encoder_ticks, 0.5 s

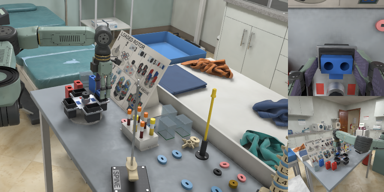R joints -83 101 85 102 78 93 -24, 652 256 108, -1 0 -100, 7 -100 0, 60. Torso joints 618. Base. Camera 165 -917 788, 45 75 -48, 88 -47 8
1105,3202,3014,3208,2932,3106,1779,60,618,0,0,2048

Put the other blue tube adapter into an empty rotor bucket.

1107,3216,2993,3188,2916,3128,1831,49,618,0,0,2048
